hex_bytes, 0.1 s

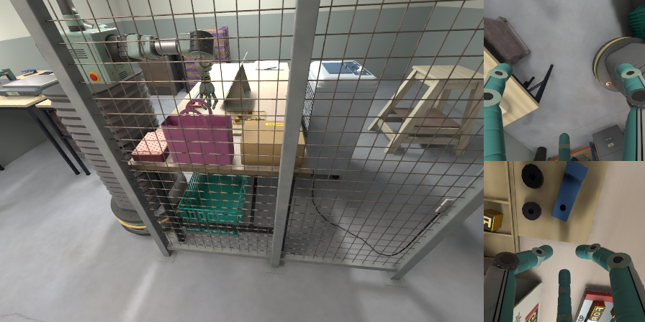R -222 512 1181, 0 100 0, -89 0 46, 36, tips 0 -26 146, 23 13 147, -22 13 147. L -1072 310 1574, 0 100 0, 99 0 -17, 142, tips 0 82 147, 71 -41 147, -71 -41 147. Base. Camera 579, -3 63 78, 100 5 0

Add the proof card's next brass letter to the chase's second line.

7D86B480E8008027B8BDF800800800800800800800800800800800800800800800000800800800800800800800800800800800800
